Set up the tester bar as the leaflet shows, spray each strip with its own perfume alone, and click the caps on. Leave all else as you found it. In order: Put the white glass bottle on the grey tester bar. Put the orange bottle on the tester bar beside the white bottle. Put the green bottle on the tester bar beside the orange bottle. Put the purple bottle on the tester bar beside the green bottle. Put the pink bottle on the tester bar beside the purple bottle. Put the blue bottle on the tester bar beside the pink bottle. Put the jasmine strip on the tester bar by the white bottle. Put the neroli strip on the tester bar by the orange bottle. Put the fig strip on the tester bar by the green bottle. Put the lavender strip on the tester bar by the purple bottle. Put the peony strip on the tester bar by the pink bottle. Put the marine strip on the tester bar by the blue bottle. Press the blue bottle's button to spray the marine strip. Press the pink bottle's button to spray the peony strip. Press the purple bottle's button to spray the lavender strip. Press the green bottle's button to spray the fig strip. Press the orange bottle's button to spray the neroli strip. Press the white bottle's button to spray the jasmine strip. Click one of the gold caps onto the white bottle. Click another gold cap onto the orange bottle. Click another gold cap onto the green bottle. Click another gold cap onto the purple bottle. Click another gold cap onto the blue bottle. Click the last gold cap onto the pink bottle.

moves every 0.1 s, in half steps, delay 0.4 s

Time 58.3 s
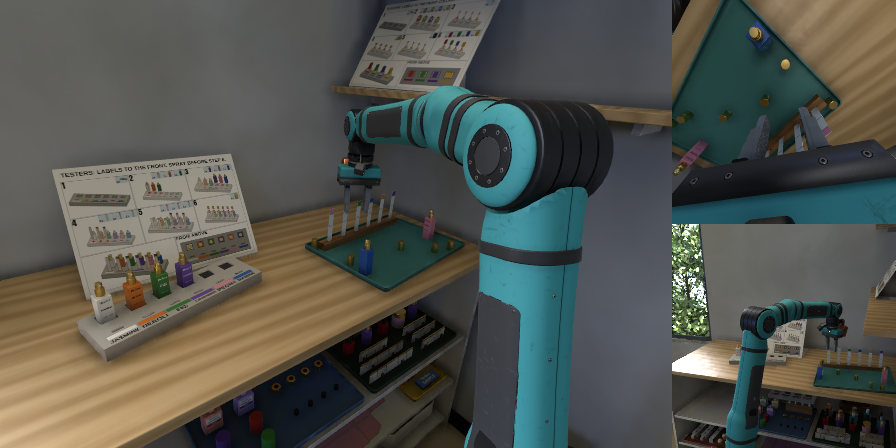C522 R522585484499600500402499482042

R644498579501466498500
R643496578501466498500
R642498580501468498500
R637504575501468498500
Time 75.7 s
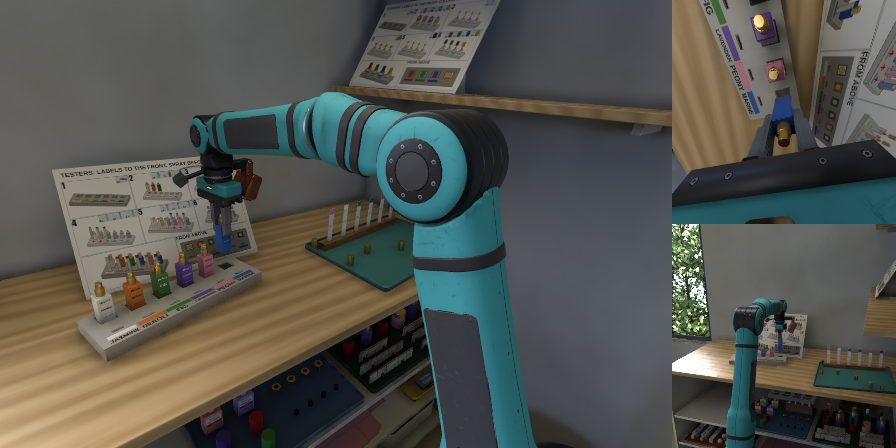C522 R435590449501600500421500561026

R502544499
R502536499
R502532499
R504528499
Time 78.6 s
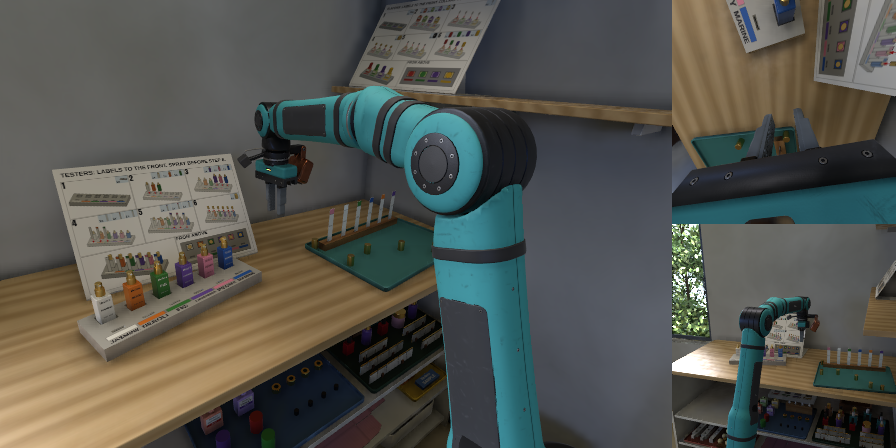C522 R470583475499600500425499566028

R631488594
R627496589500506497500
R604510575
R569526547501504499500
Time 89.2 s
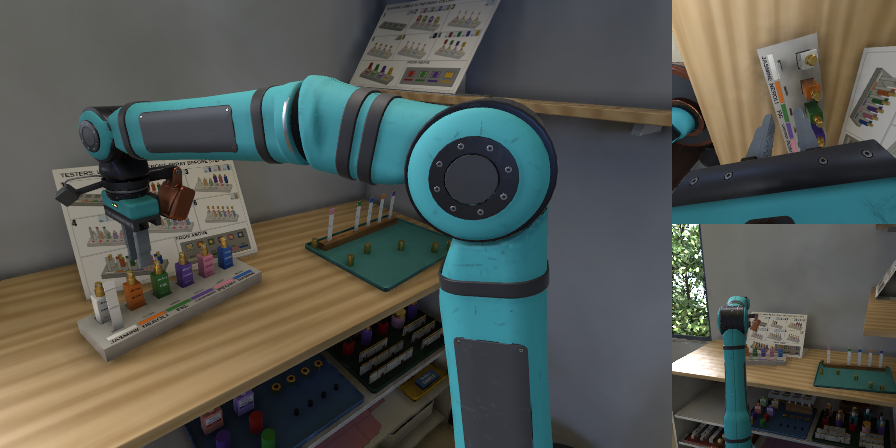C522 R417584401500600500421500561028

R618520620503504500500
R619512623502504499500
R617504623
R618494623502504499500
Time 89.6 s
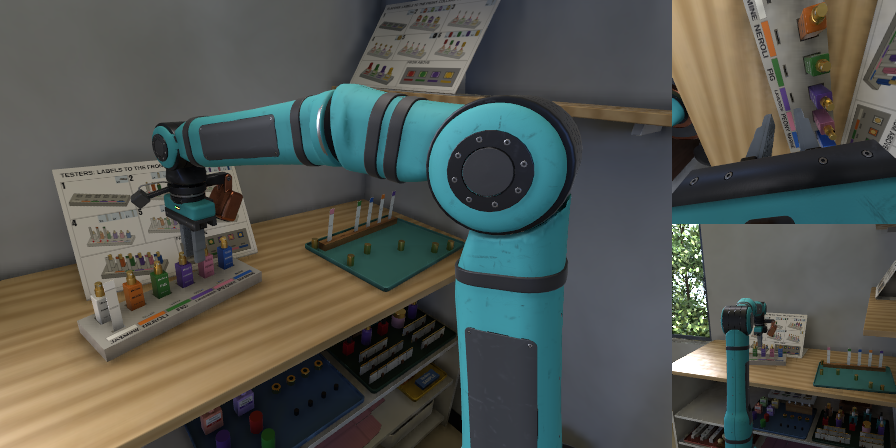C522 R433591418500600499422500563028

R617484623
R618476620502504499500
R617468621
R615462620502504499500
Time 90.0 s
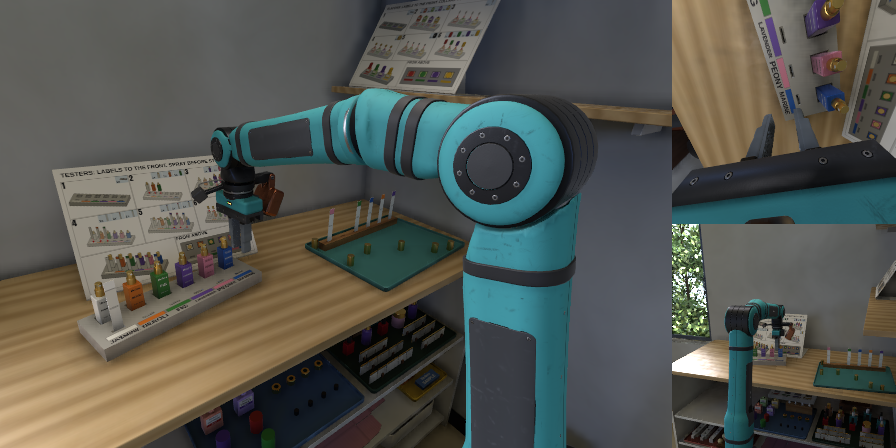C522 R454594440499600499424500565028

R614456621502504499500
R613452619501504499500
R611452618501504499500
R610456616
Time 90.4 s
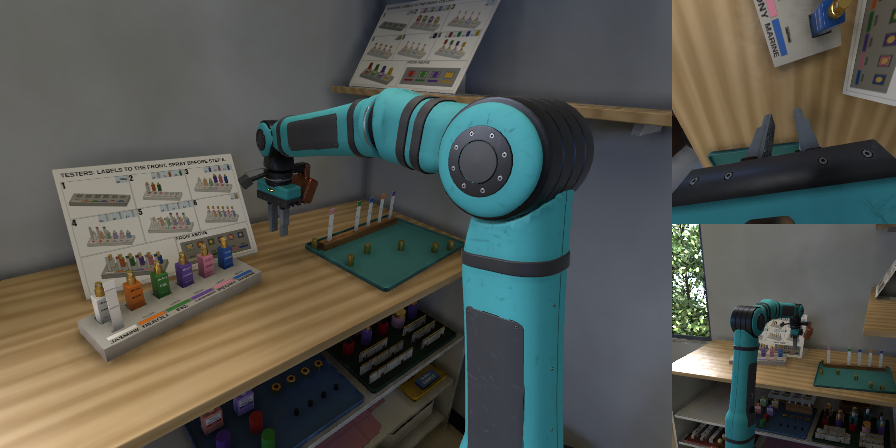C522 R473590460499600499425500566028

R611468615501504499500
R611482618
R615492620501504499500
R615496622
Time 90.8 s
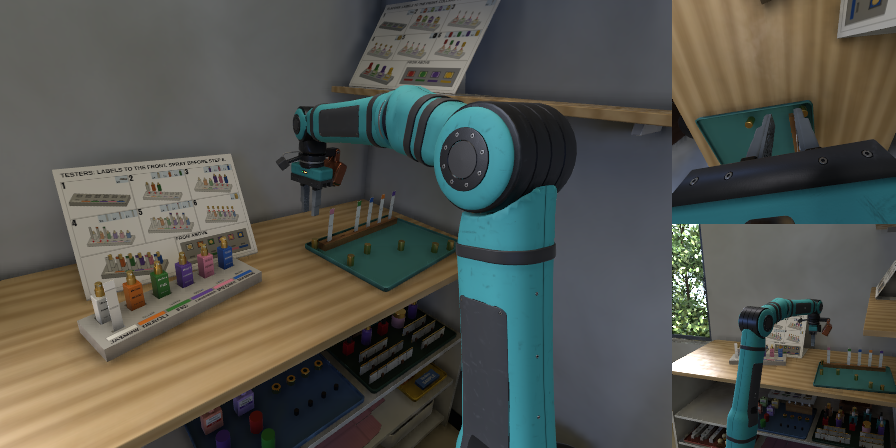C522 R490584477499600499426500568028

R612496617501504499500
R607500611
R595512598
R585526590501502499500
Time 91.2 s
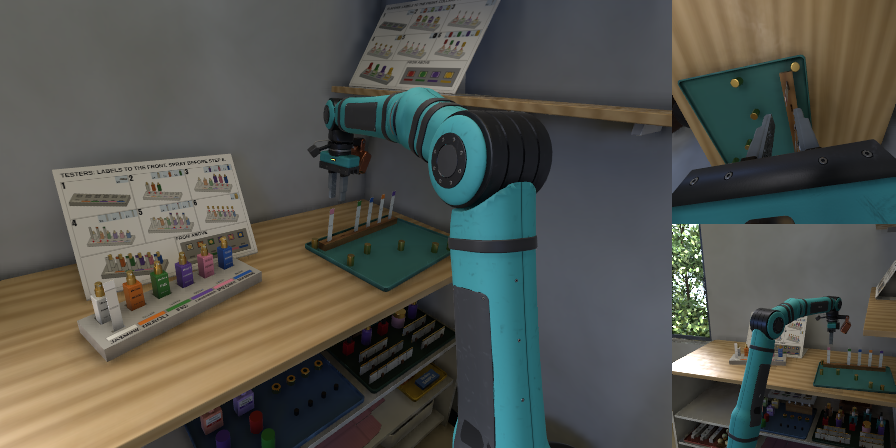C522 R508580497499600500428500569028

R584526588
R587518594501504499500
R580508584
R564504566
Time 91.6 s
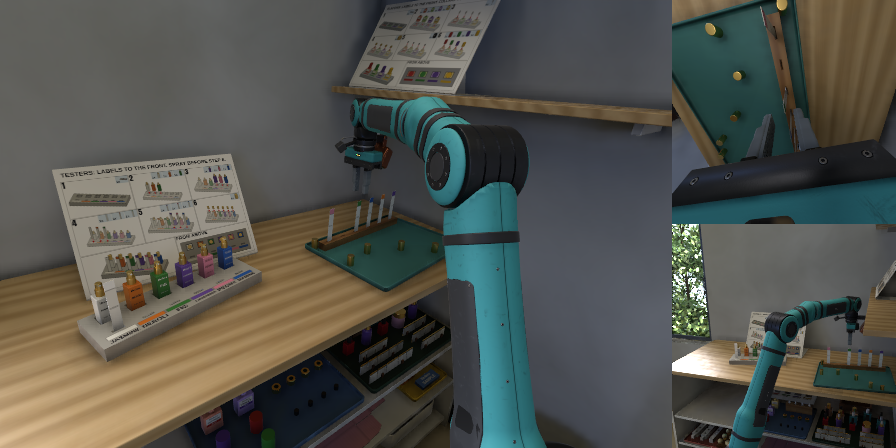C522 R527581518500600500429500570028

R537500536
R517496517
hold
R499496499
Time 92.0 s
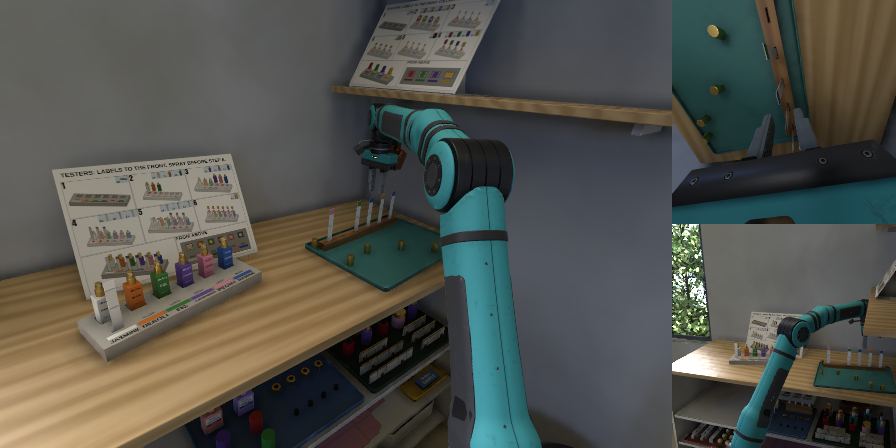C522 R541584533500600500430500571028

hold
hold
hold
hold
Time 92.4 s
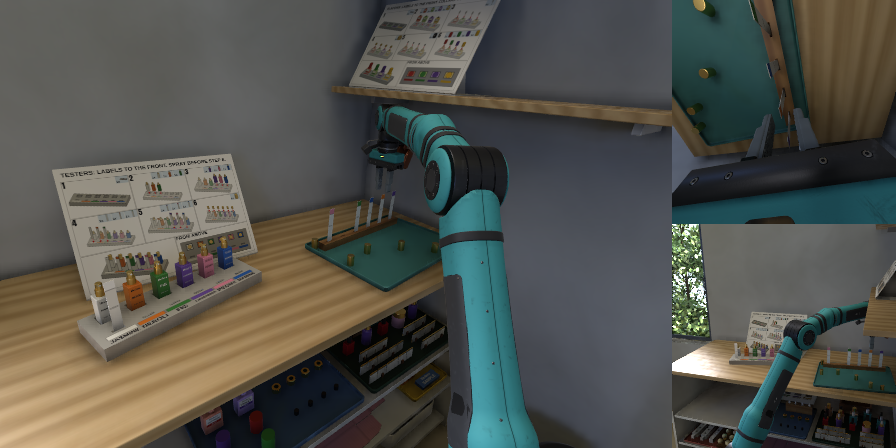C522 R545584536500600500430500571028

R496496496
hold
R496496496
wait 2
R499510499
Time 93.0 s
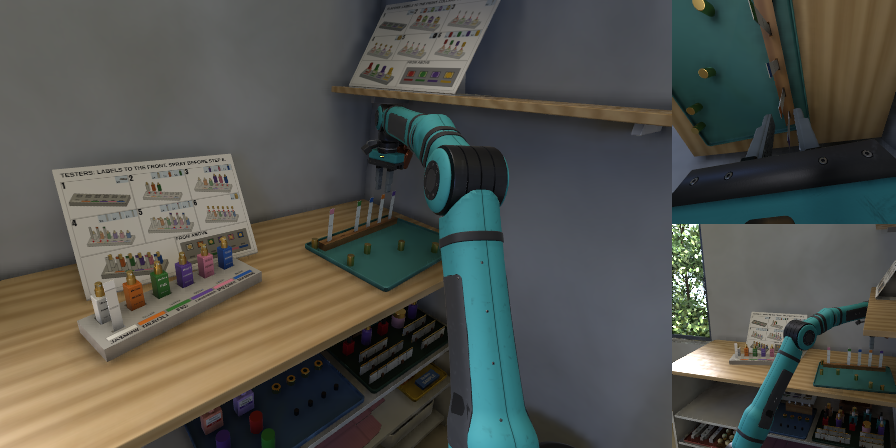C522 R545585536500600500430500571028

R499526499500502500500
R499554499
R499574499
R499572499
R500556497500500500488
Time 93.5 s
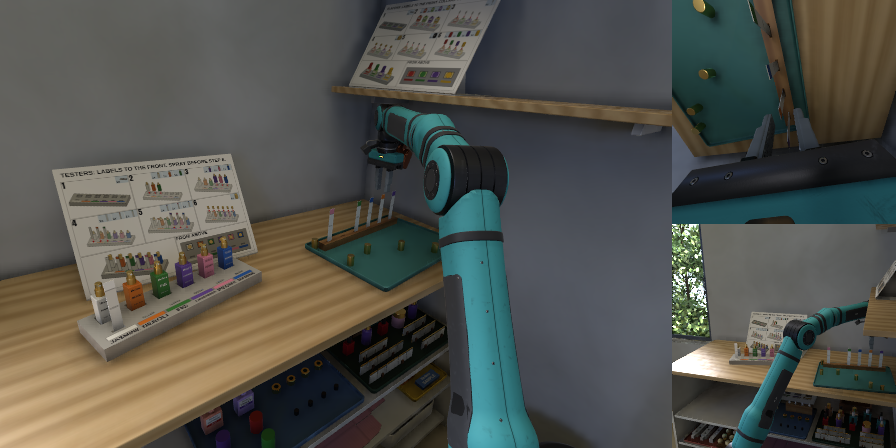C522 R544585536500600500430500571028

R499530496
R499512496
hold
R499498499500500500484
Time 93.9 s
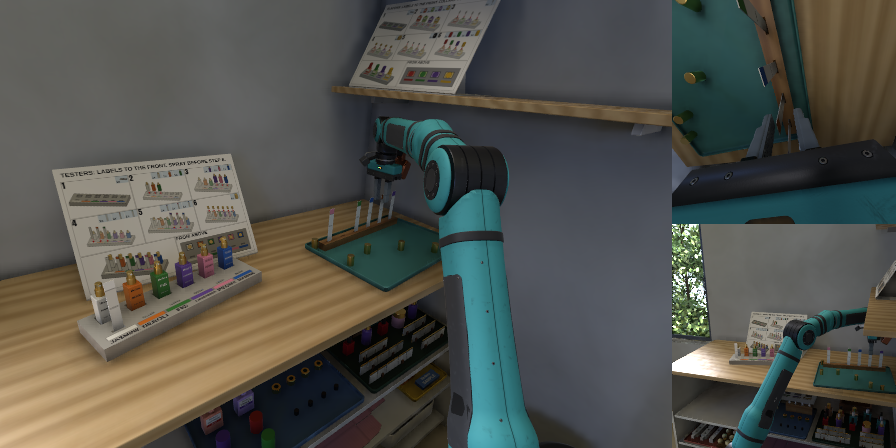C522 R544597536500600500431500572028

hold
R499494499
R500476497
R500452497
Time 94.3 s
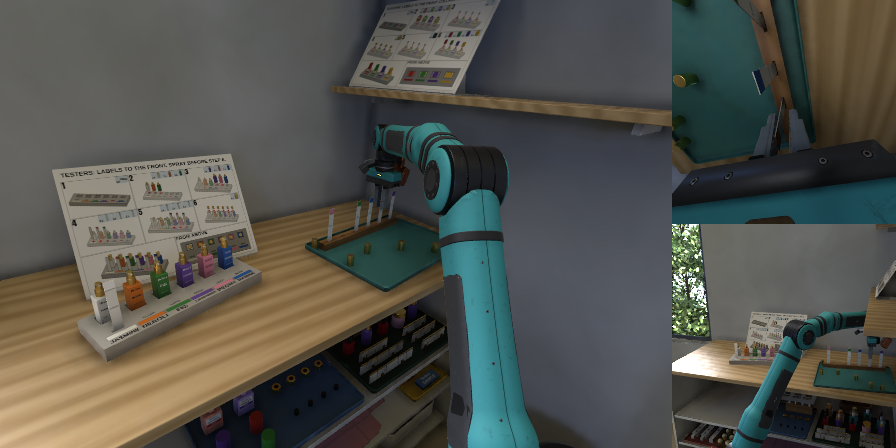C522 R544600536500600500431500572006

R500424497
R499412496
R495426482
R494450463
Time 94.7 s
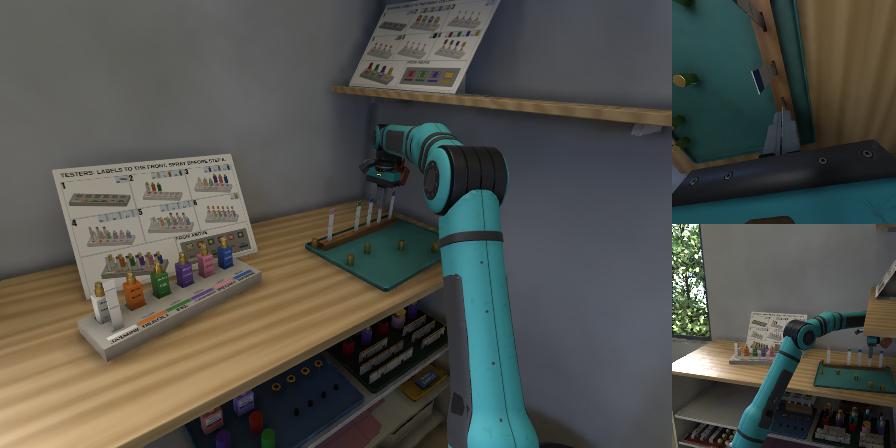C522 R544599536500600500431500572000

R485474435500498500500
R476486410
R454488398500496500500
R437484399
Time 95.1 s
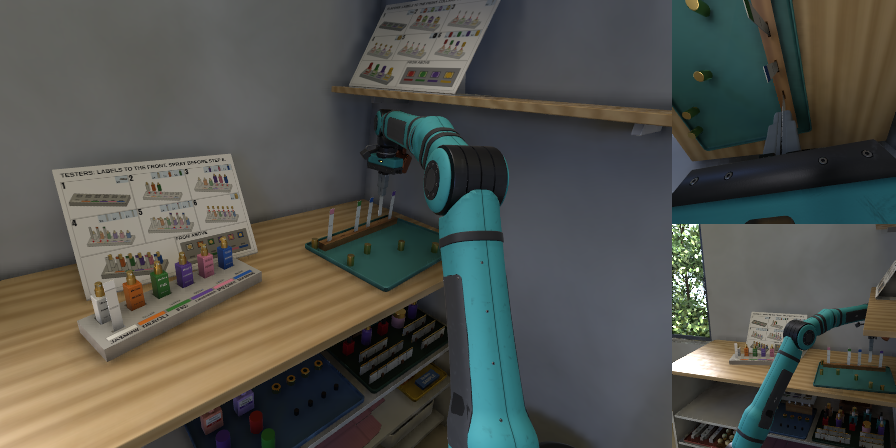C522 R544587536500600500431500572000

R427478409
R423476415500498500500
R418480409
R404486398500496500500
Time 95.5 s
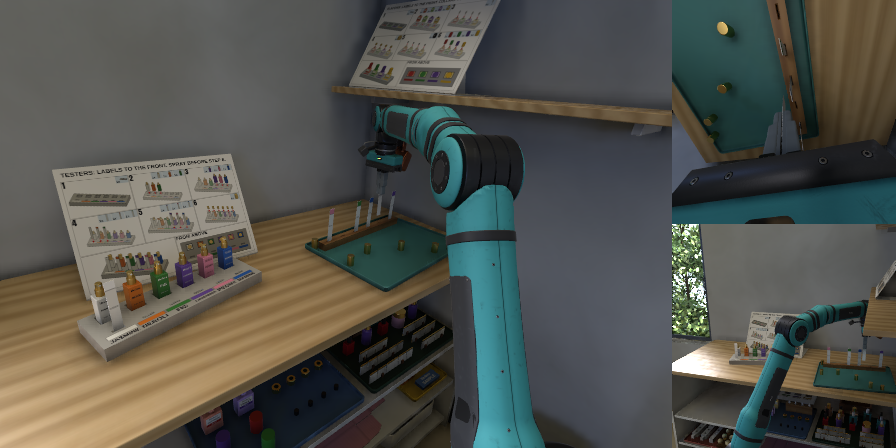C522 R539584521500600500430500571000

R393494389
R386496384500496500500
R384498384
R385498383499496501500
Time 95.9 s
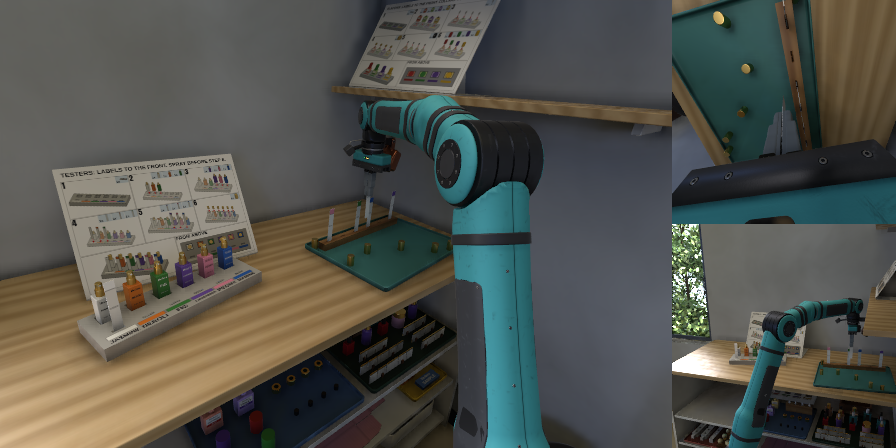C522 R528581509500600500429500570000

R384496384499496501500
R384496384
R382494385499496501500
R383494385
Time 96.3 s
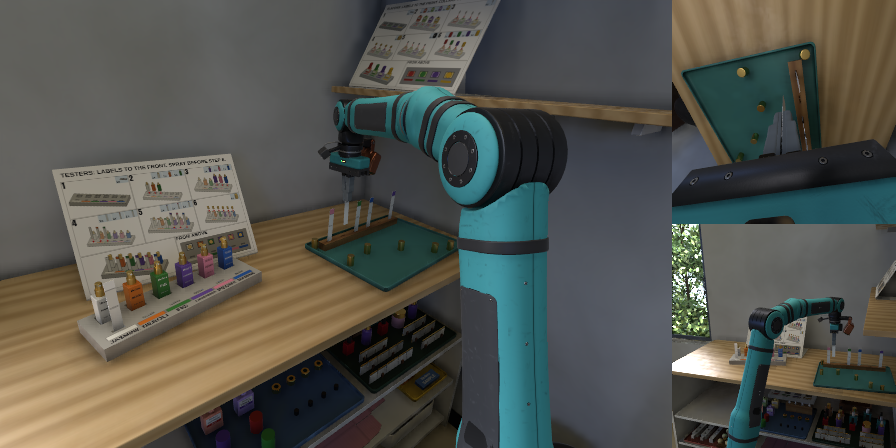C522 R508580489501600500428500569000

R383492387500496503500
R384494387500496503500
R383492387
R382492385500496500500
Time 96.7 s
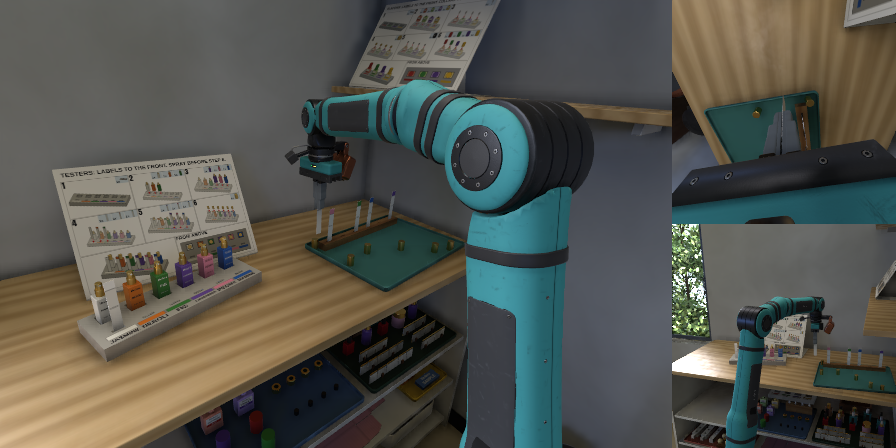C522 R491580472501600500426500568000

R381494386
R382496385498496501500
R382496388498496501500
R383496387498496501500
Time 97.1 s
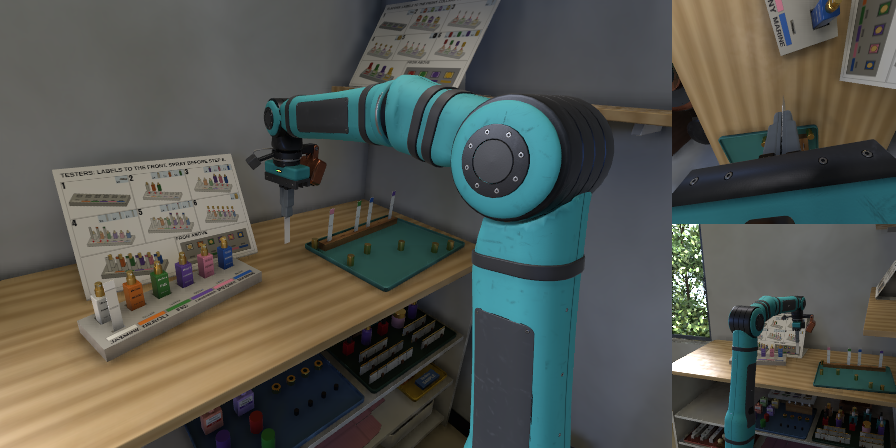C522 R472579453500600500425500566000

R382496388498496501500
R383496387498496501500
R383496386
R383496389498496501500
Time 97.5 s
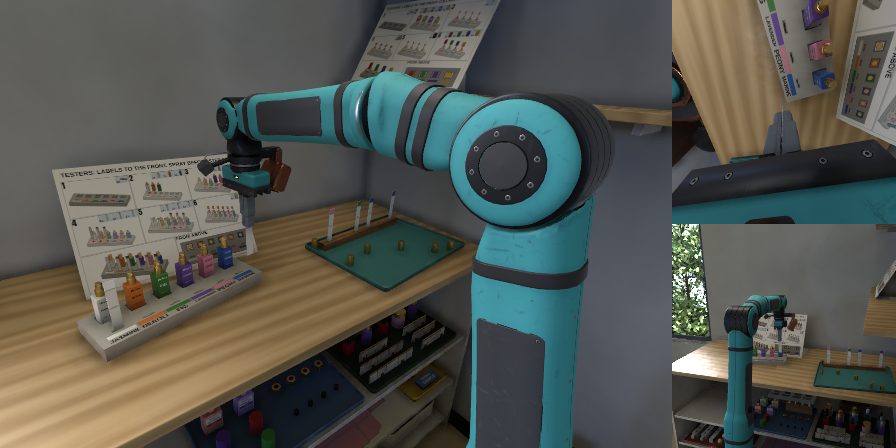C522 R452579435500600500424500564000

R389502394
R398508402500496503500
R422520424
R448528450
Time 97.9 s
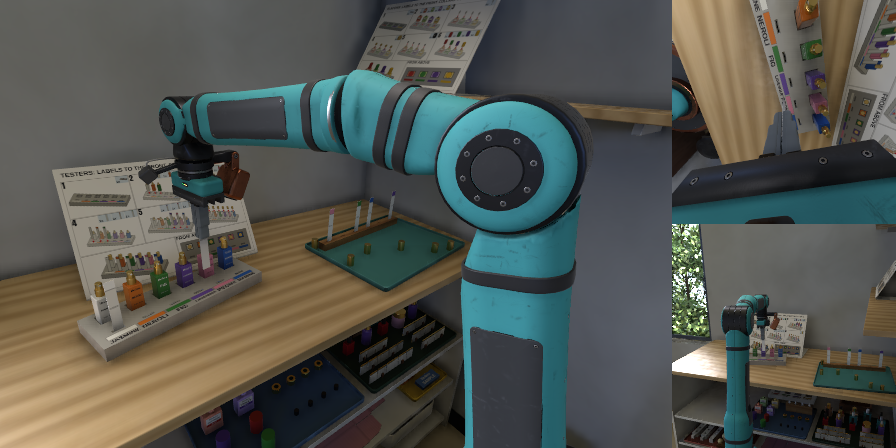C522 R432579416501600500422500563000

R473522475
R490512490498500501500
hold
hold
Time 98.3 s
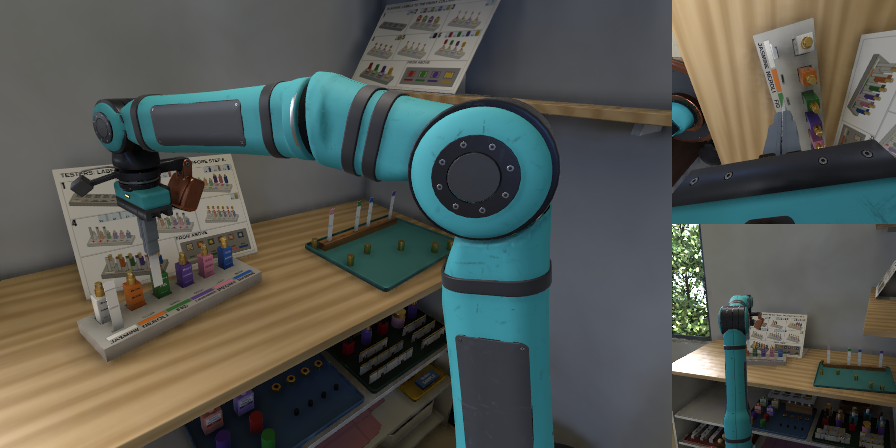C522 R415580400500600501421500561000

hold
hold
hold
R506498501
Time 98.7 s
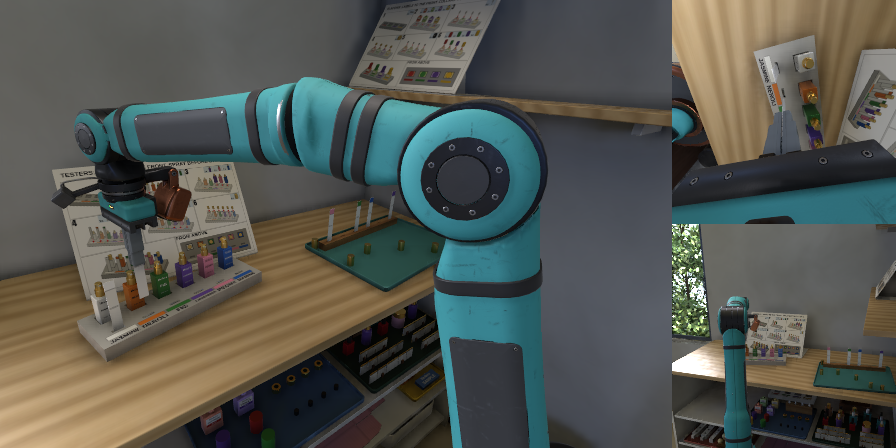C522 R412584397500600500421500561000

hold
hold
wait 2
R504508499
R504520499
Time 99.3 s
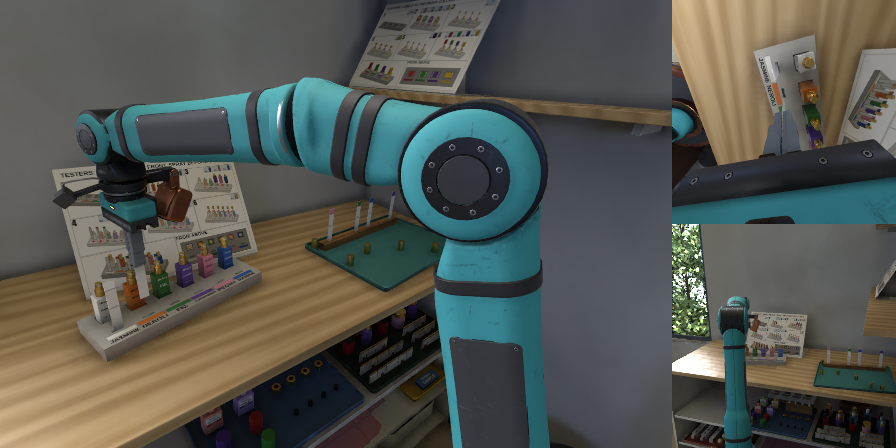C522 R412584397500600500421500561000

R504538499
R503548498
R503550498
R502542499
R502536499500498500500
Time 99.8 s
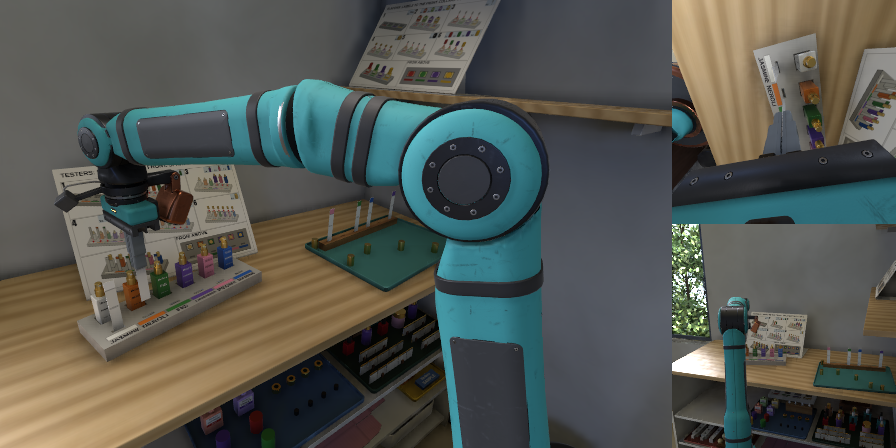C522 R412586397500600500421500561000

R502534499
R503530500
R503524500
hold
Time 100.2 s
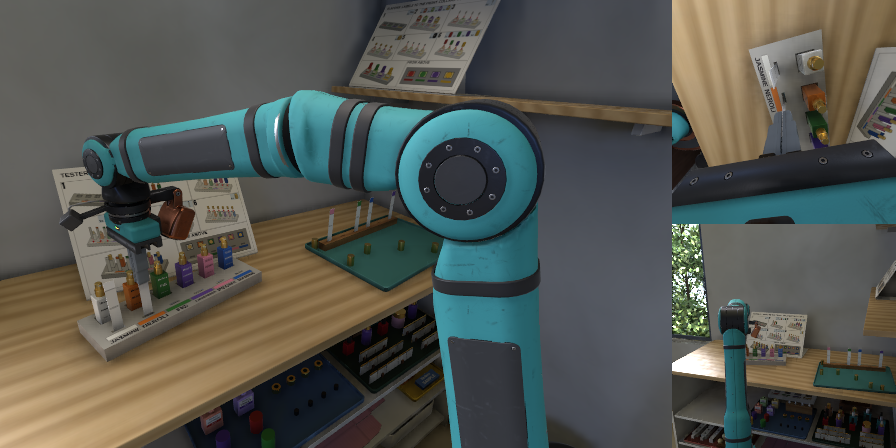C522 R412595397500600500421500561000

R503506498
hold
hold
hold
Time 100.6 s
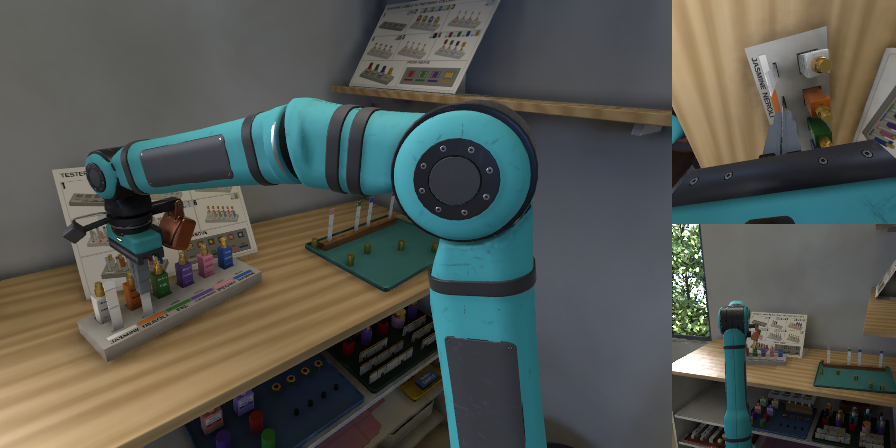C522 R412599397500600500420500560000

R502500499500500500513
hold
hold
hold
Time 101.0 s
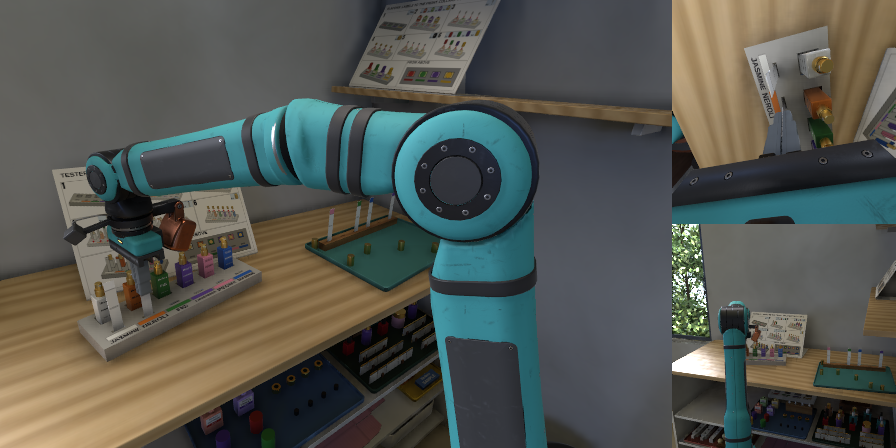C522 R412600397500600500420500560000

R503486500
R503470500
R503436500
R503398498
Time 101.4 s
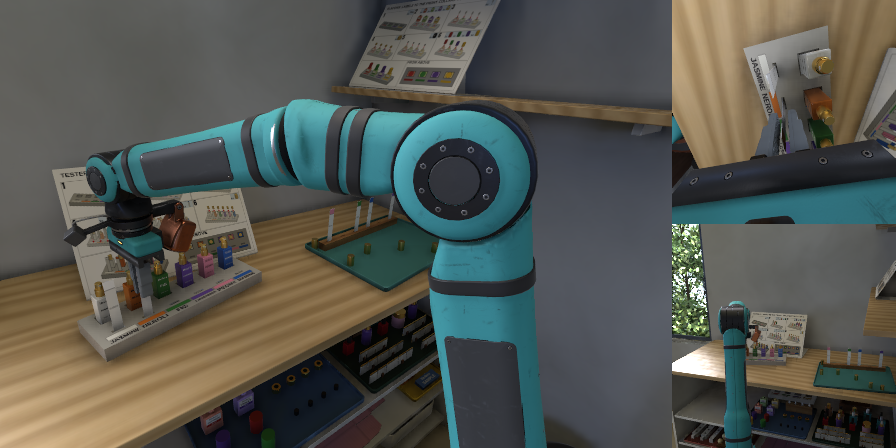C522 R412600397500600500420500560013

R518382514500502500515
R544392542
R576426578500504500500
R599460603
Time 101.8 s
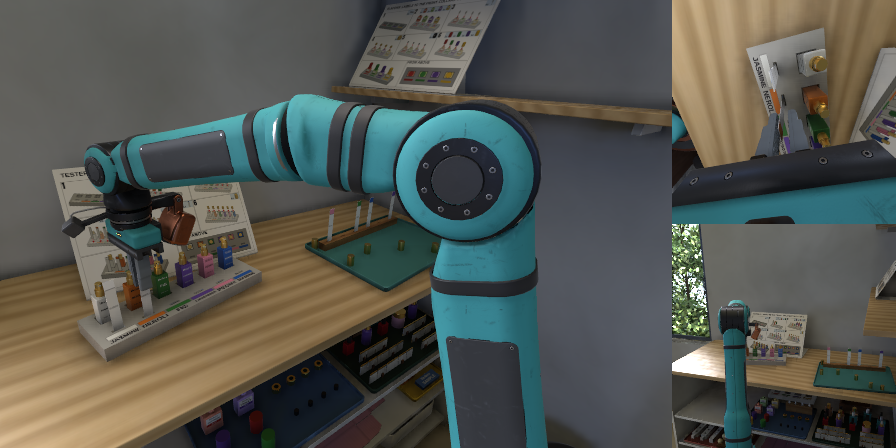C522 R412592397500600500420500560013

R611484614500504500500
R614496619502504499500
R615498620502504499500
R617498621502504499500
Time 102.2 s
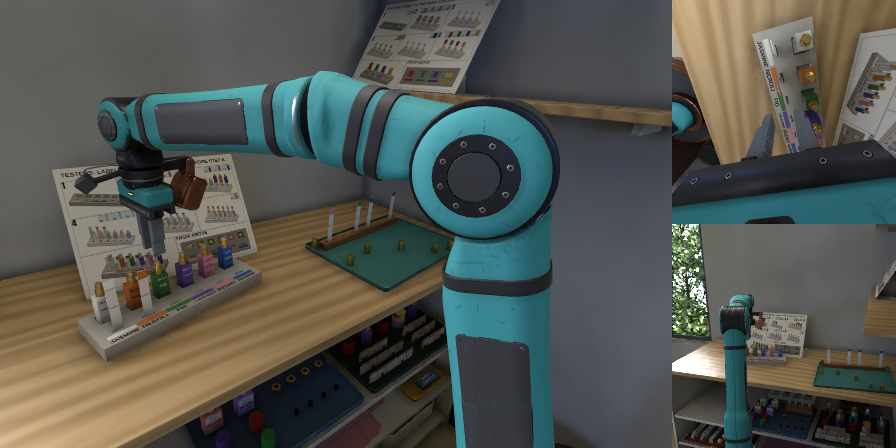C522 R419579405500600500421500562028

R619498622502504499500
R618498623502504499500
R618498623502506499500
R617498621
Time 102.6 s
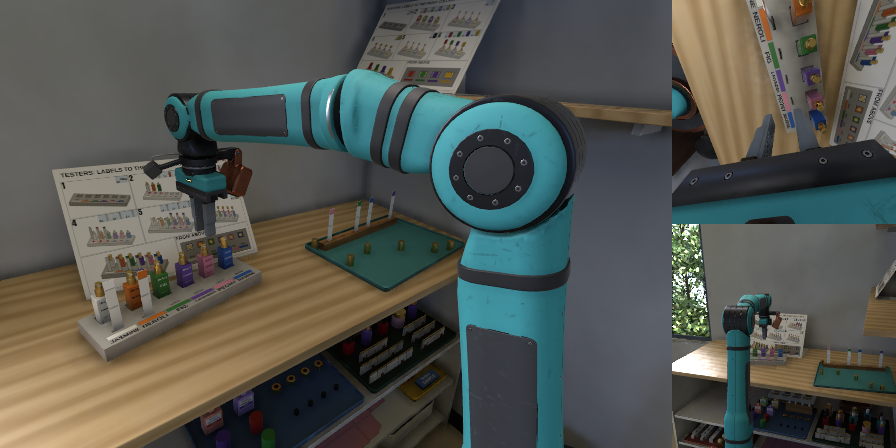C522 R437578424500600500422500563028

R618498623502506499500
R618500620
R618500623502504499500
R617500623501504499500
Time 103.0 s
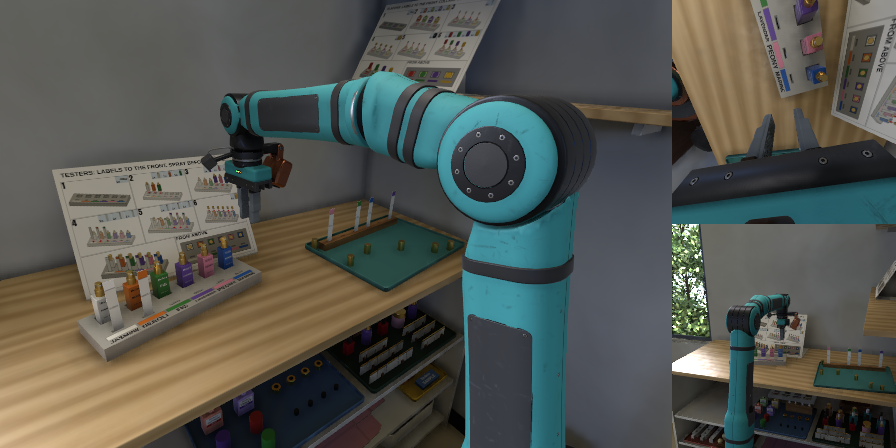C522 R456578444500600499424500565028

R618498623501504499500
R616500622501504499500
R617500621501504499500
R616500622501506499500
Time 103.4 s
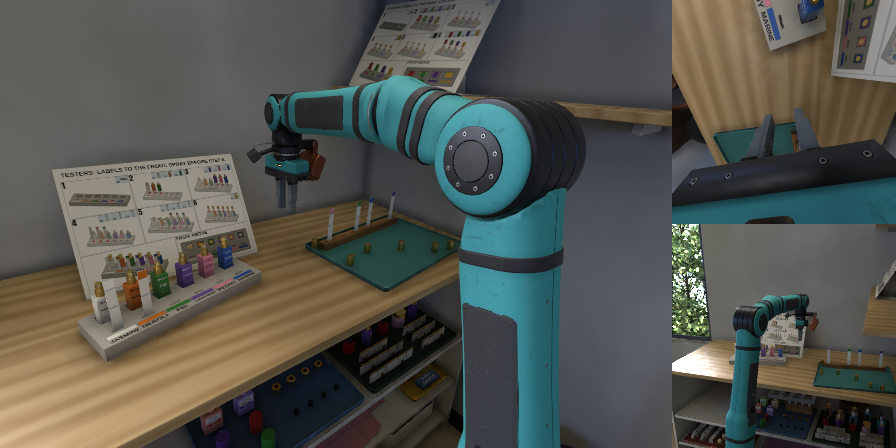C522 R478578467500600500426500567028

R618500623
R617500623500506500500
R614504621
R611510616501504499500
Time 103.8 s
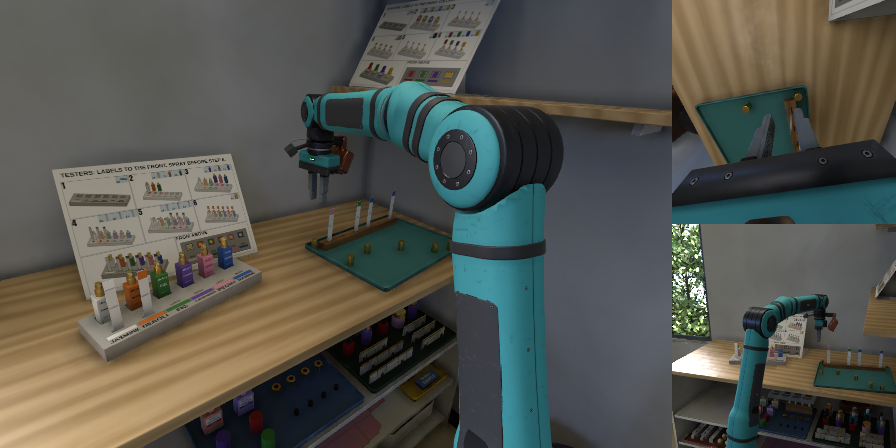C522 R494578485500600500427500569028

R590522593
R561534561501502499500
R528534528
R509524508
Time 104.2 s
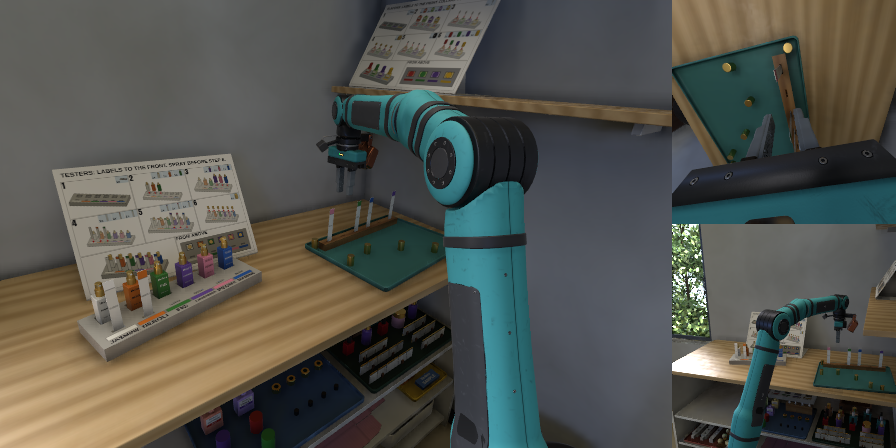C522 R513578505500600499429500571028

hold
hold
hold
hold
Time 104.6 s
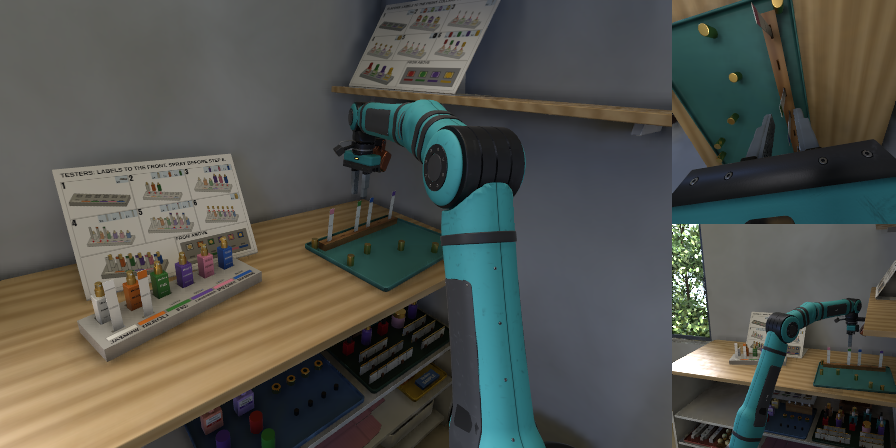C522 R523584515500600499430500571028

hold
R497496497
hold
hold
R499498496
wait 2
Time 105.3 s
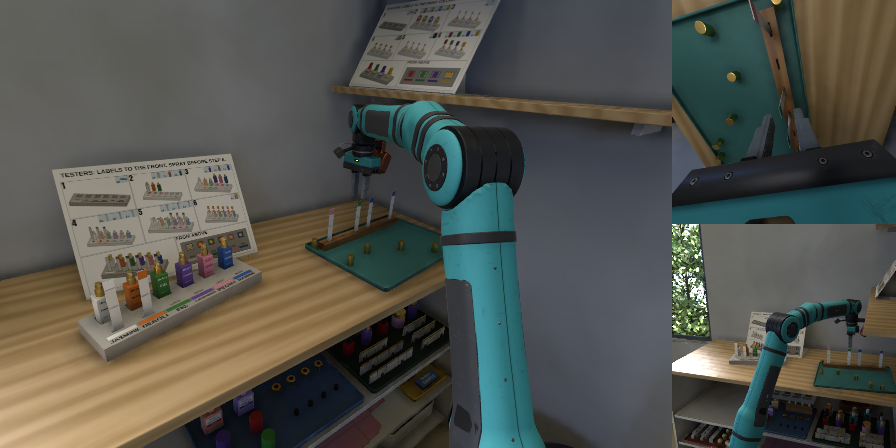C522 R523584515500600500430500572028

hold
R499510499
R499528501
R499556501
R500576500
R500574497
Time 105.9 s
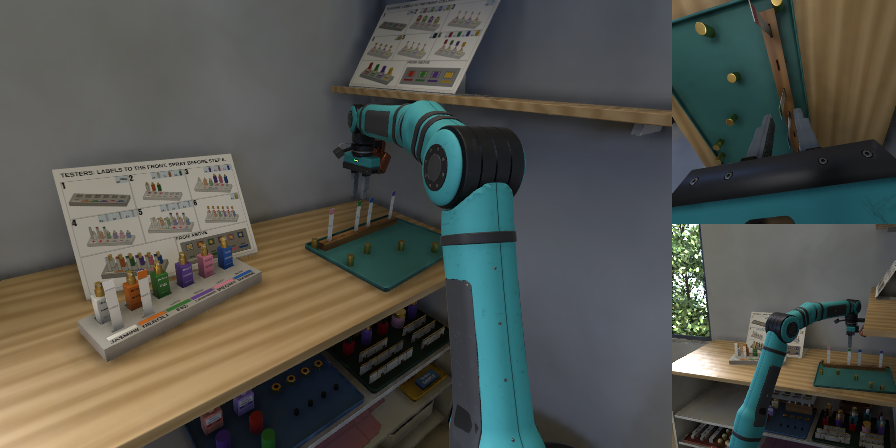C522 R523584515500600500430500572028

R500558497503502500488
R500532497
hold
R499500499500500500500
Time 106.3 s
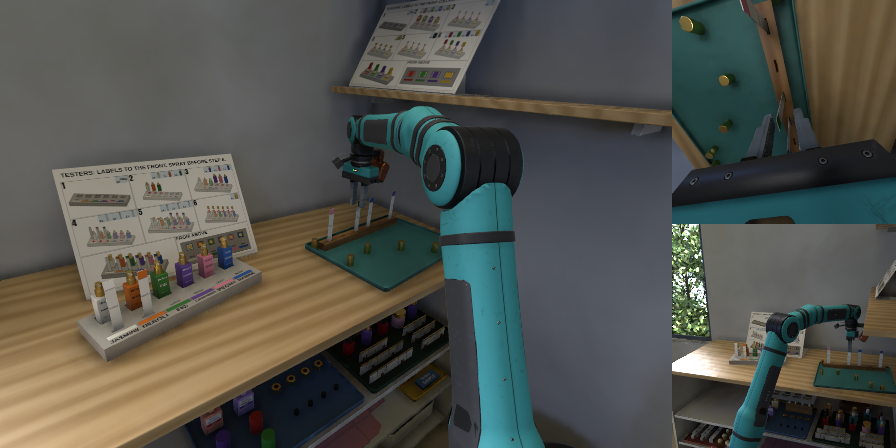C522 R523594516500600500430500571028

R499496499500500500484
hold
R500494497
R500480497
